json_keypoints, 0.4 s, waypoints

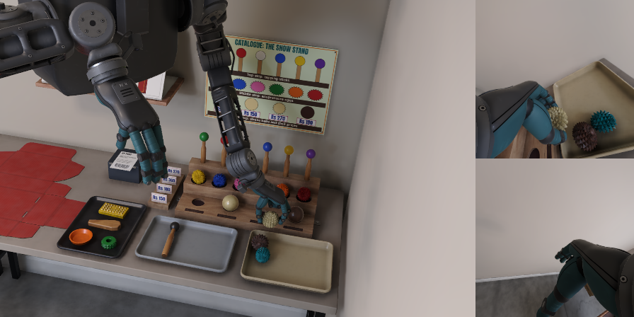R 422 -201 668, 0 0 -100, 100 0 0, 96, tips 15 -12 123, 21 106 124, 4 106 125, -13 107 122. L 213 410 105, 0 0 -100, -67 -74 0, 48, tips 16 -16 125, 21 -79 126, 4 -79 126, -10 -40 66. Base. Camera 1091 -641 1170, -60 60 -53, 68 73 7
{"right": {"points": [421.9, -200.8, 787.7, 363.7, -200.6, 667.8, 479.7, -200.6, 667.6], "thumb": [14.9, -12.0, 123.1], "index": [21.1, 105.7, 124.2], "middle": [3.9, 106.3, 125.3], "ring": [-12.5, 106.7, 121.6]}, "left": {"points": [212.8, 409.9, 225.0, 190.0, 384.9, 104.9, 235.5, 435.5, 105.0], "thumb": [16.3, -15.7, 125.0], "index": [20.8, -78.6, 126.1], "middle": [3.6, -79.0, 125.6], "ring": [-9.9, -40.3, 65.9]}, "base": [0.0, 0.0, 0.000]}

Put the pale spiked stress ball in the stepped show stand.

{"right": {"points": [421.9, -200.6, 787.7, 363.8, -200.6, 667.8, 479.8, -200.5, 667.6]}, "left": {"points": [133.4, 464.0, 222.9, 112.6, 448.0, 102.9, 154.6, 480.5, 103.0], "thumb": [17.1, -20.0, 124.5], "index": [21.4, -76.0, 125.8], "middle": [3.8, -77.1, 125.3], "ring": [-9.9, -40.4, 66.4]}, "base": [-0.2, -0.1, 0.000]}
